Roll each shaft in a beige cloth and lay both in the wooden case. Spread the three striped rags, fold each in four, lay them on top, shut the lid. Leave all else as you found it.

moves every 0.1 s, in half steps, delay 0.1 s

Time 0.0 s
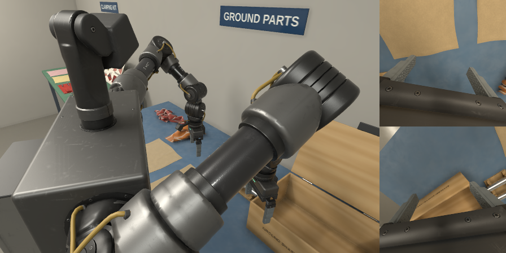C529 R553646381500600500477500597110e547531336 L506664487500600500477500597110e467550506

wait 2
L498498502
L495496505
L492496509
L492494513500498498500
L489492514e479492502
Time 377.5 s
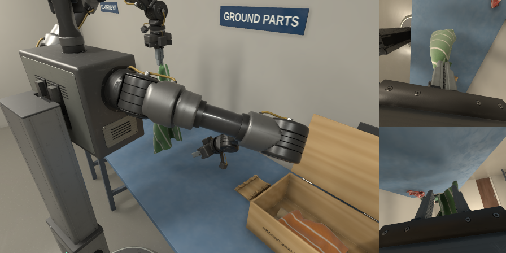C529 R508653464445564554429499429038e559577373 L468566512500600500580500560002e406487528

hold
hold
hold
hold
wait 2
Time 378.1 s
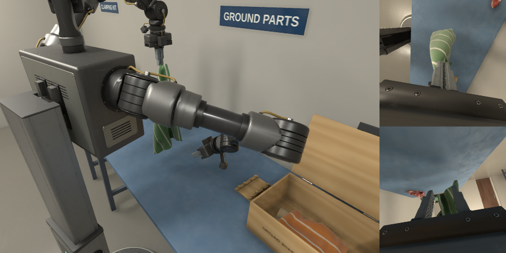C529 R508653464445564554429499429038e559577373 L468566512500600500580500560002e406487528

hold
hold
hold
hold
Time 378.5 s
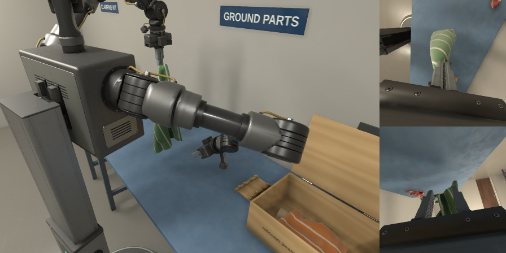C529 R508653464445564554429499429038e559577373 L468566512500600500580500560002e406487528

hold
hold
hold
hold
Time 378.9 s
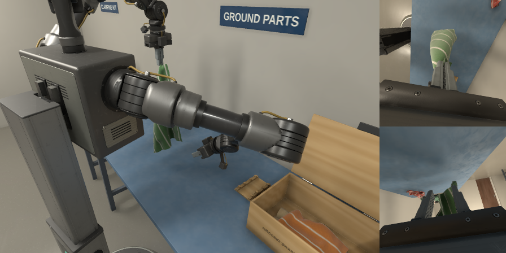C529 R508653464445564554429499429038e559577373 L468566512500600500580500560002e406487528

hold
hold
hold
hold
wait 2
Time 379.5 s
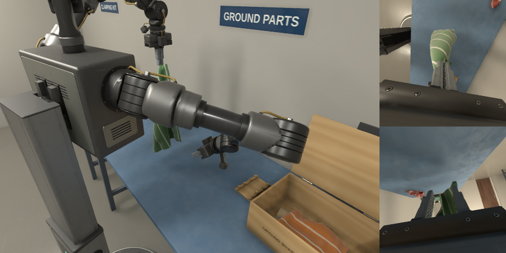C529 R508653464445564554429499429038e559577373 L468566512500600500580500560002e406487528

hold
hold
hold
hold
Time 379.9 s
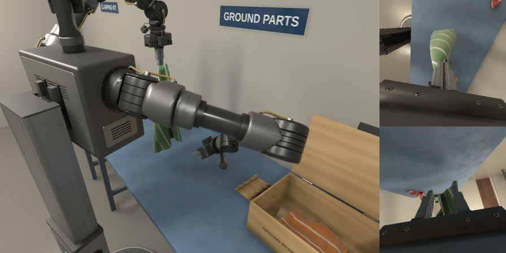C529 R508653464445564554429499429038e559577373 L468566512500600500580500560002e406487528

hold
hold
hold
hold
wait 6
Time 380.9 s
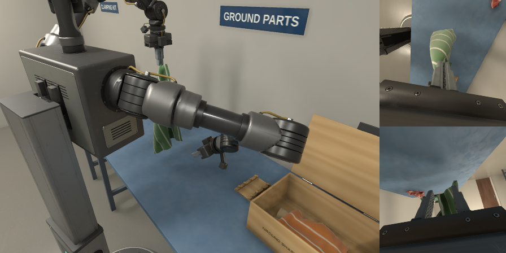C529 R508653464445564554429499429038e559577373 L468566512500600500580500560002e406487528

hold
hold
hold
hold
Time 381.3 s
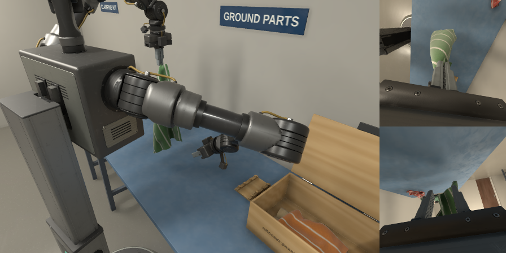C529 R508653464445564554429499429038e559577373 L468566512500600500580500560002e406487528

hold
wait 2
R496500511503496505500
R490500525508492510500
R485502540513488517500
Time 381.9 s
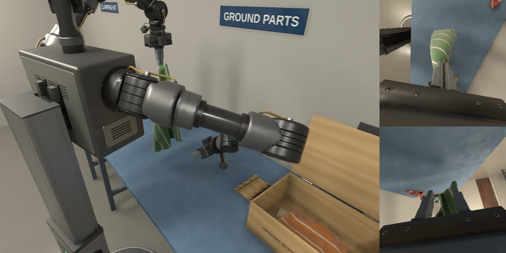C529 R507653464444563554430499429038e559578373 L468566512500600500580500560002e406487528

R481502547517486521500
R482500554518484524500
R480500553518484524500
R481500551518484524500
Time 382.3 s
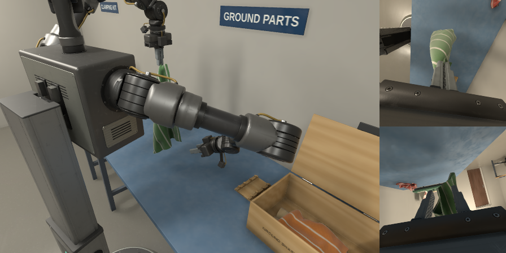C529 R504653473432549554437498422038e559584382 L468566512500600500580500560002e406487528

R481500551518484526500
R483500552516484523500
R483500550516484523500
R484498542515488519500
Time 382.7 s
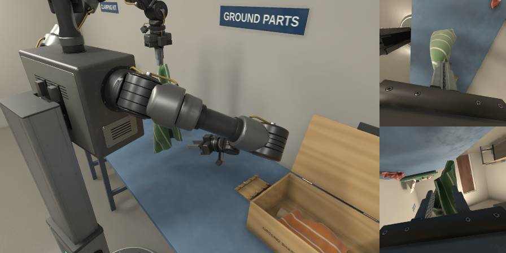C529 R501653483419530550447498415038e556592394 L468566512500600500580500560002e406487528

R488500532511490516500
R493500517
hold
hold
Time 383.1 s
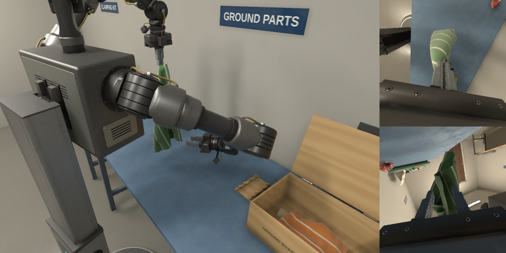C529 R498653490413517546454499411038e553598404 L468566512500600500580500560002e406487528

hold
hold
hold
hold
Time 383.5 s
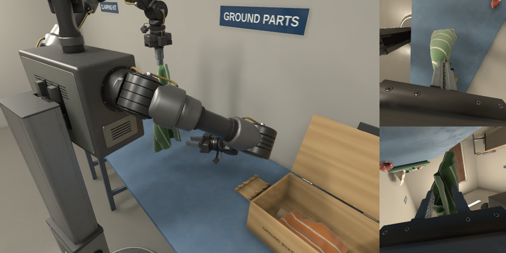C529 R498653490413517546453499412038e553598403 L468566512500600500580500560002e406487528

hold
hold
hold
hold
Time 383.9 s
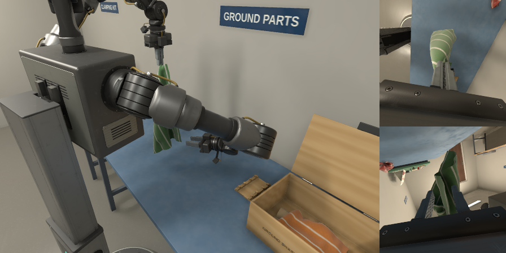C529 R498653490413517546453499412038e553598403 L468566512500600500580500560002e406487528

hold
hold
hold
hold
R491502506500508500500
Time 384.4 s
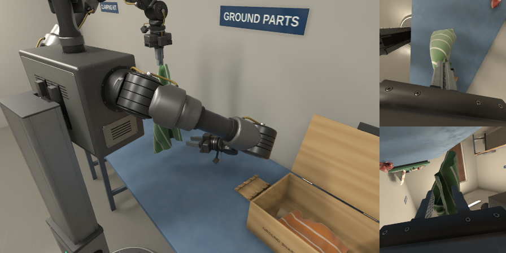C529 R498653490413518546453499412038e553598403 L468566512500600500580500560002e406487528

R482504511500516500500
R476508512500522500500
R476508512500524500500
R475506514500520500500
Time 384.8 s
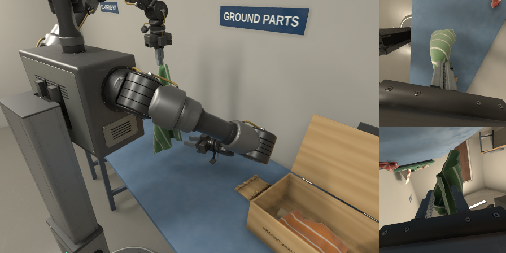C529 R495654492417518553446499416038e552601400 L468566512500600500580500560002e406487528

R477504516500514500500
R477504516
R477506516e493508515
R479506517e495506519
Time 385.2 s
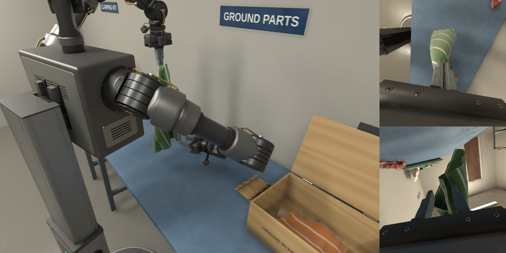C529 R491655495423518561438499422038e550605397 L468565512500600500580500560002e406487528

R481504517
R479504515
R481504515
hold
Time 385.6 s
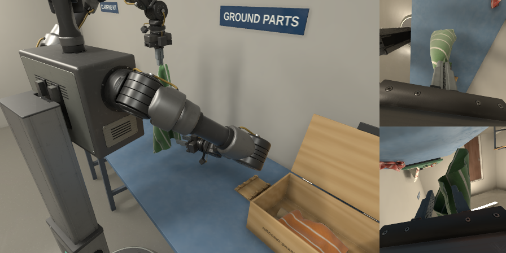C529 R487656498423518561438499422038e548606401 L468566512500600500580500560002e406487528

hold
R500500500
hold
hold
R498500500500500500462
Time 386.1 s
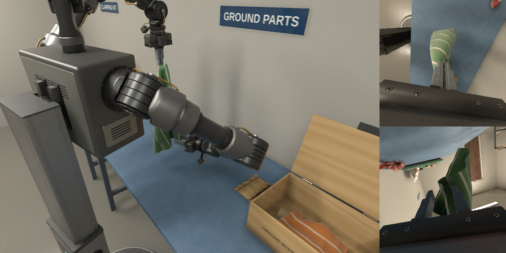C529 R485657499423518561438499422038e548607402 L468566512500600500580500560002e406487528

hold
hold
hold
hold
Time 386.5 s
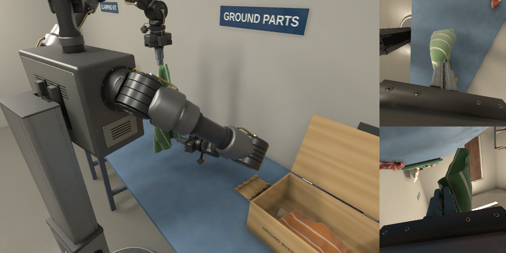C529 R485657499423518561438499422002e548607402 L468566512500600500580500560002e406487528

hold
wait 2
R502498498
R503496494498500498500 L496500499500500502500
R506494489496500497500 L492500499
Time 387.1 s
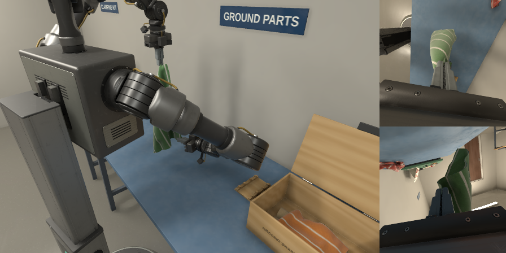C529 R485657499423518561438499422002e548607402 L468566512500600500580500560002e406487528

R509492483495498495500 L490498498498498502500
R512490478493498495500 L486498498498498502500
R513486474489496492500 L482500497497498504500
R515484470487496492500 L480502496497498504500
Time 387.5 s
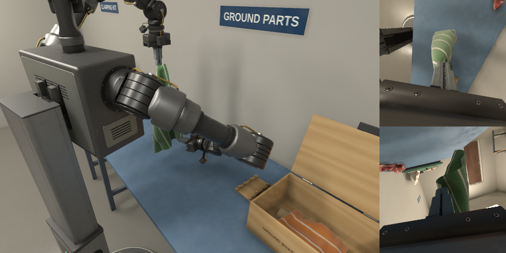C529 R487655496423523560438498422002e550604400 L465565511499600499579502561002e405487528

R518480467488496490500 L478502496495498503500
R519478463486496489500 L476502498495496503500
R520476459484494487500 L472504497495496505500
R520472455482494487500 L470506497495496505500e482500509
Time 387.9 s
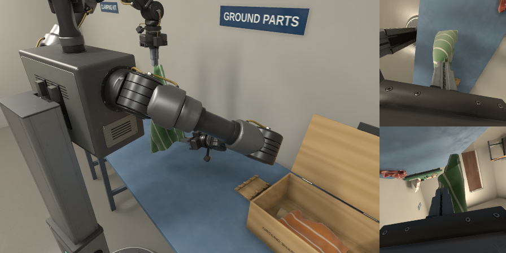C529 R491651489424534556440495420002e554596395 L461566511497600496577505563002e402487531

R520468455480494484500 L468506496495496507500
R520464455478494484500 L466508496495496505500
R519462453478492484500e521436485 L465510494495496507500
R519462451477492484500e519436487 L462516495493496507500
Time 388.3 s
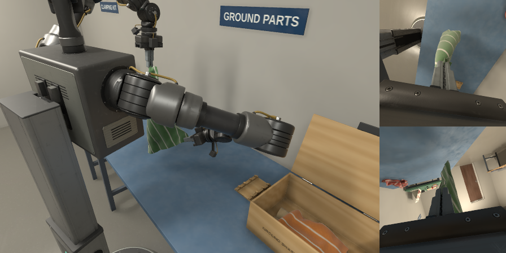C529 R495645480427549547442491419002e559586390 L455568510493600493575510565002e399488533

R517460452477492484500e516438491 L462518495493496507500
R514458454477494484500 L462520495493496507500
R514456454475492481500 L462522495493494507500
R510456455475492481500 L462526495493494507500
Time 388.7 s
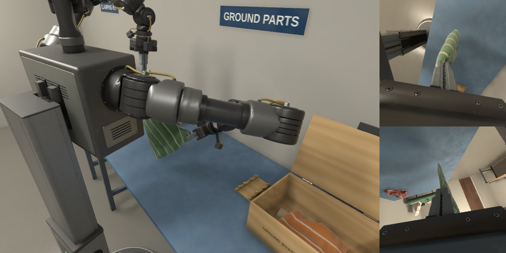C529 R498637470431563536444485419002e562573388 L447571509489599488573516567002e395491538

R508456457475492481500 L460530495493494507500
R505456458475492483500 L460534497493496507500
R503458460475492483500 L460538495493496507500
R500458464475492481500 L460540495493494507500
